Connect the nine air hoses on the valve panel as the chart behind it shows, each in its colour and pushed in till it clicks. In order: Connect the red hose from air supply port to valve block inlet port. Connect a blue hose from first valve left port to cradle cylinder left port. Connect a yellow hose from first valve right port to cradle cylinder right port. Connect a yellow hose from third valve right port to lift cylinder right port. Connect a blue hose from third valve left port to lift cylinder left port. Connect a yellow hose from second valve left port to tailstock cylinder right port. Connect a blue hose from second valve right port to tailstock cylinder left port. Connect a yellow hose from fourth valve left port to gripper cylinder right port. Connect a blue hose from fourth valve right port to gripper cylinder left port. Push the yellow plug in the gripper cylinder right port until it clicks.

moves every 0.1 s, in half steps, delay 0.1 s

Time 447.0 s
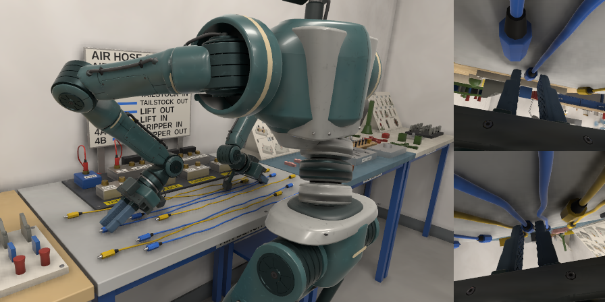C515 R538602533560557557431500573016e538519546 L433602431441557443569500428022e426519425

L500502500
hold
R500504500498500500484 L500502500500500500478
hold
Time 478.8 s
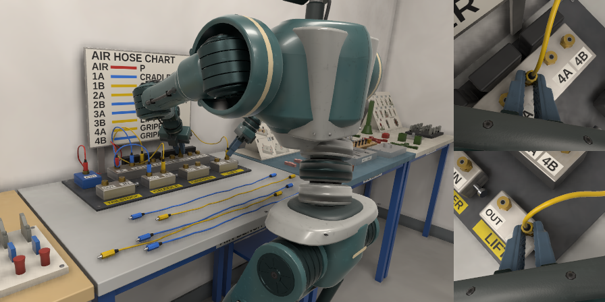C515 R505588570443582491484499599013e603512559 L459591568512581557598500480012e455529464

hold
hold
L500502502500500500500
hold
hold
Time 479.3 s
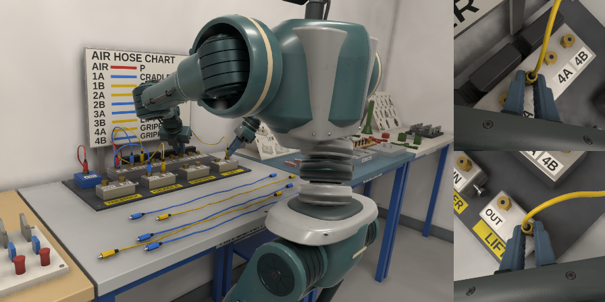C515 R505588570443582491484500599013e603512559 L459591568512581557598500480012e455528464

hold
L500500500
hold
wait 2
R502504500500500498510 L500500500500500500510
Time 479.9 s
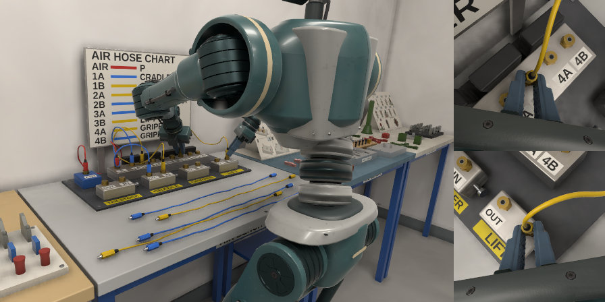C515 R505588570443582491484500599013e603512559 L459591568512581557598500480012e454528463

R502504500500500498507 L500500500500500500507
hold
hold
hold
hold
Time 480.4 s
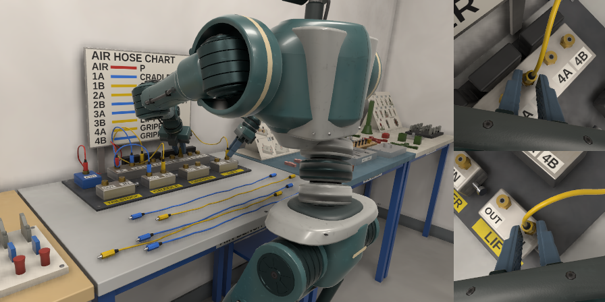C515 R505589570444583491484500599020e603512559 L459591567512581557598500480019e454528463

R508488501 L499494492498500500500
R518472502 L496480481
R530446504 L494452465
R540430503 L496432449498500500500
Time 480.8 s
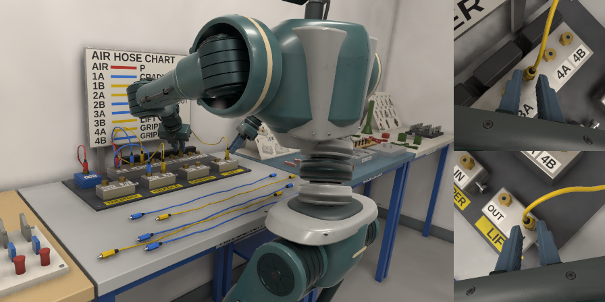C515 R508584570444583491484500599020e605510558 L459588565512582556598500480019e452527462

R542432501505498491500 L495432441489502505500
R539444497511494479503 L497444439479506509503
R535454494513490473500 L500454437472510513500e477440487
R535460494514488471500 L500460432470512514500e483442492
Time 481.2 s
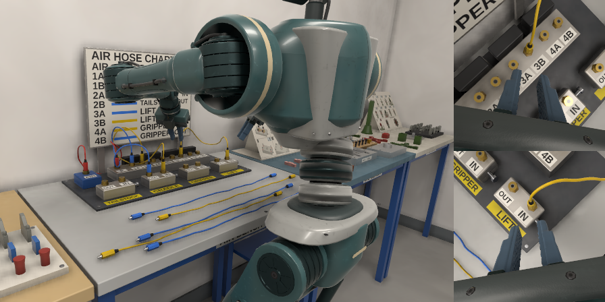C515 R517570570453588494481496598023e614505555 L458573552508587548597503477022e440518453

R535464492516488470500e490476503 L501464426468510516500
R534468488516490468500e487474504 L502468420468510516500
R534474484516490468500e487476504 L501474413468510516500
R534480482516490470500 L501480407468510516500
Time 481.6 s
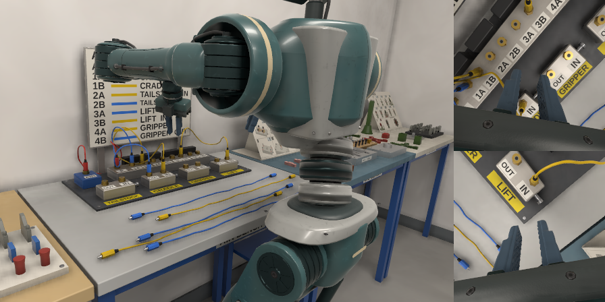C515 R525562567475597502472491596023e614500556 L457565535499596527594509469022e436506450

R534484482516488470500 L500484403466510514500
R534490482516488468500 L500488401466512514500
R533496480516490468500 L499496397468512516500
R531502480516490470500 L497502395468510516500
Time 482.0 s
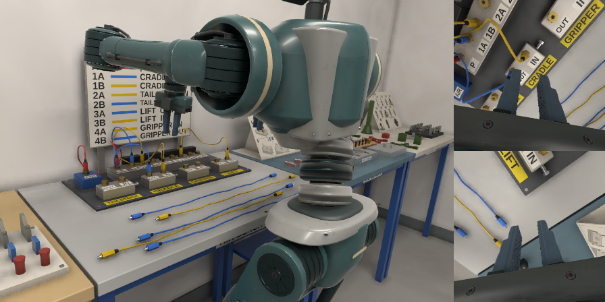C515 R533559563498599513461487591023e610497557 L457562514489599504590512458022e433499445

R531506480516490470500 L497506395468510516500
R531512480516490470500 L495510395466510516500
R528518481516490470500 L492516398466510516500e492488481
R526522483516490470500 L492522400468510514500e494490483
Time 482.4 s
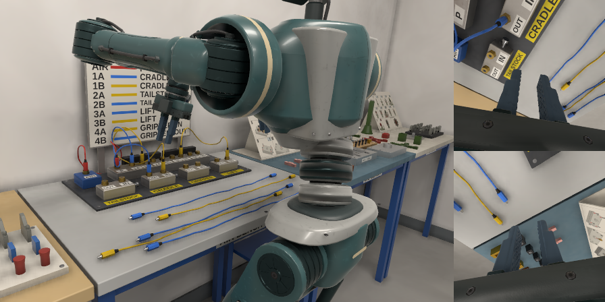C515 R540562558522594527450487586023e600495559 L455564488474594481584513447022e430495438

R524526485516488470500 L489528406468510514500
R524532487516488470500e439502507 L487532410468510516500
R522536489516490470500 L486536416468508516500e503498506
R519538490516490470500 L485538424468508516500e508496517
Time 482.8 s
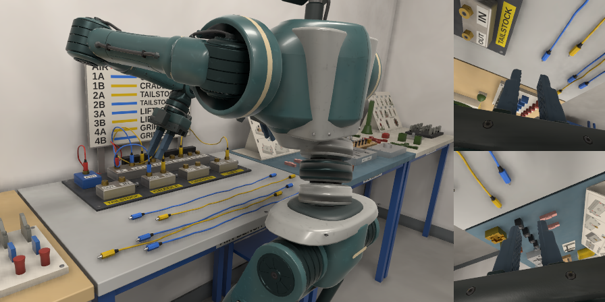C515 R545569555540583540441490580023e587496561 L452571468461584462579509439022e429495436

R517542494516490470500 L484540434468510516500e509510525
R515544496516490470500 L483544441468510516500e507530525
R510548497516490470500 L484546452470510514500e510536529
R510550499514490471500 L485548460472510515500e514544532
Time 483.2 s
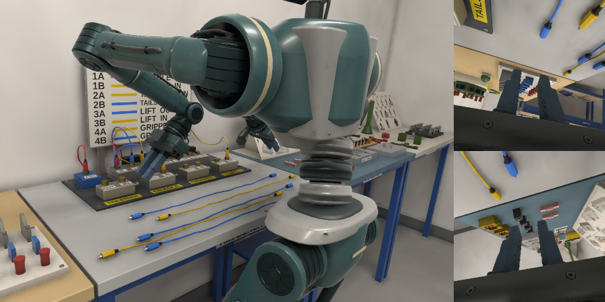C515 R548578553553568551434495575023e575500562 L448579456449569449573504432022e431498440

R508552499511492479500 L488552470478506511500
R506554499505496489500 L493554477487504506500
R504542499502498496500 L496540485
R502530498 L501528494
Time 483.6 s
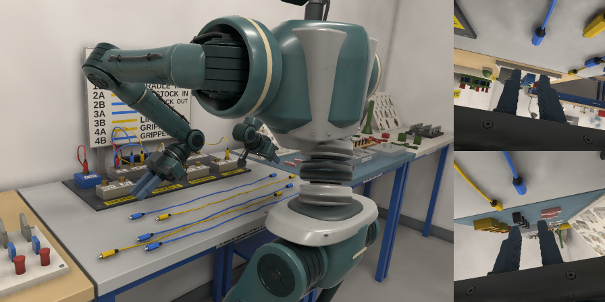C515 R550589553559557557430500572023e564511559 L446590450441557443570500428022e434508446

R502516498 L502514500
L500506500
hold
hold
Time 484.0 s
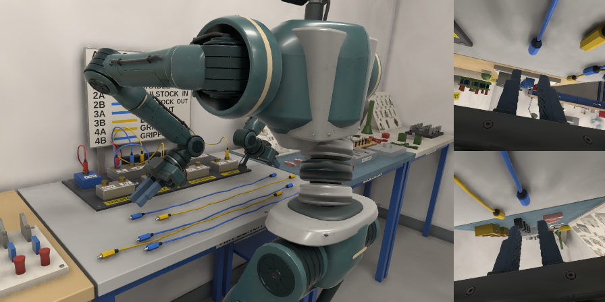C515 R550592553559557558430500571023e563513559 L446593450441558443570500428022e434511446

R498510502 L500510502
R498522502 L498522502
R498530500500502498500 L498530500
R498532500 L500532500
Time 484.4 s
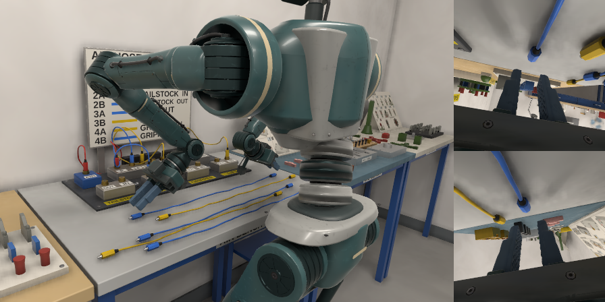C515 R550595553559557558430500572023e562515558 L446596450441558443570500428022e434513446

R498530500 L500528502
R500524500 L500524502
R500516500 L500516500
R500510500 L500510500
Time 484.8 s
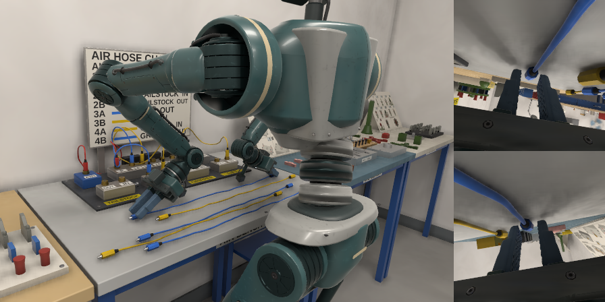C515 R550601553560556557431500572023e560519557 L446602450441558443570500428022e436517447

R500506500 L500506500
hold
hold
R500504500498500502478 L500504500500500500478
hold
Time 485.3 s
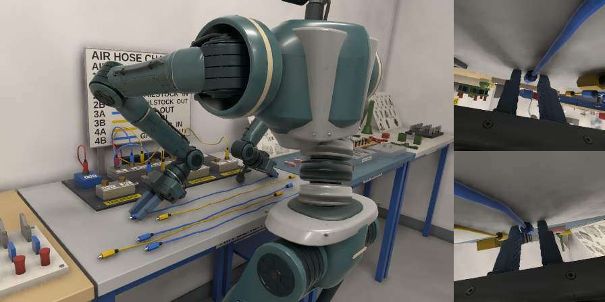C515 R550602553560556557431500572022e560520557 L446602450441557443570500428022e436518448

R502504498498500500500
hold
R502504498
hold
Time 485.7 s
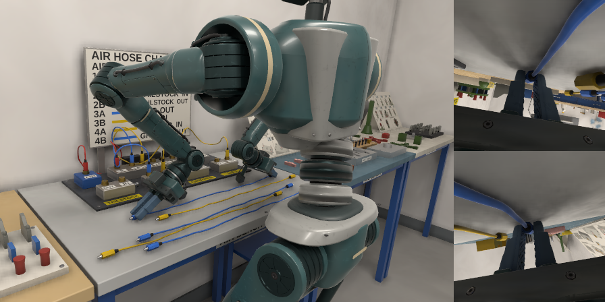C515 R549602553559556558431499572013e560520557 L446602450441557442570500428012e436518448

hold
R502488498 L498488504
R500470500498502502500 L497470506502500498500e492468497
R494442501497506510500 L501442508509498493500
R492422497494510519500e540434519 L504422515517496490500
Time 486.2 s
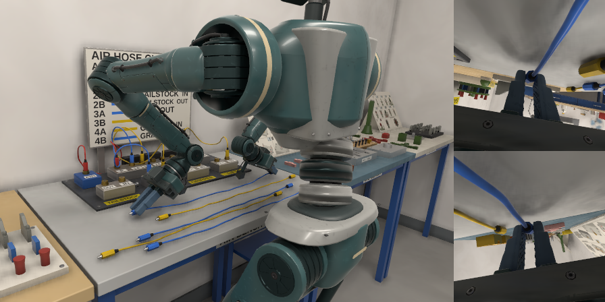C515 R549595553558559555432498573013e563515559 L446595451443560444570500429012e434512446

R486418496491512527500e556434519 L507420525522494487500
R482424498490514529500e561444515 L508424537524494483500
R480430500490516531500 L508428547526494483500
R476434499490518531500 L507434555528492483500
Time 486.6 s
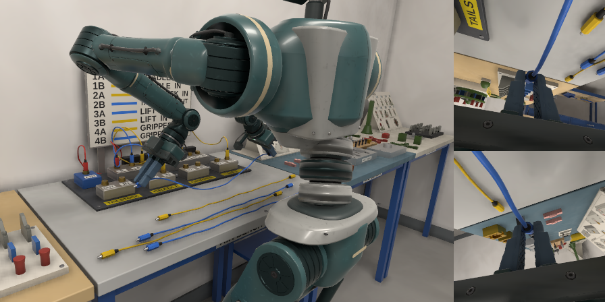C515 R545578553548575545441489580013e577502562 L448578459454576455574505432012e429497437

R470438498490516531500 L506438565528492481500
R466442502490516531500 L505440575528494481500
R463448504490516533500 L506446583528494483500
R461454503490516533500 L505454589528492483500
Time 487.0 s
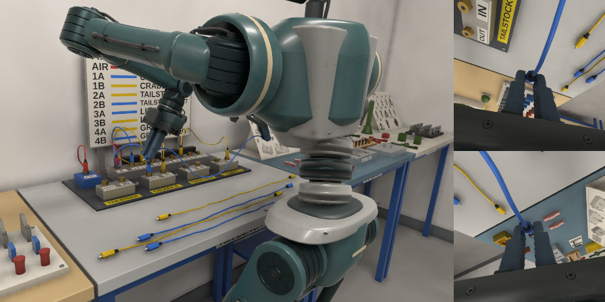C515 R539566553535587536454483587013e585496562 L449566473466589469578507437012e428492432

R457460503490516533500 L502460595528492483500
R455466505490516531500 L500464599528494481500
R453472506490516531500 L500470603528494481500e509498521
R453478508490516533500e521494496 L501478607528494483500e513500528
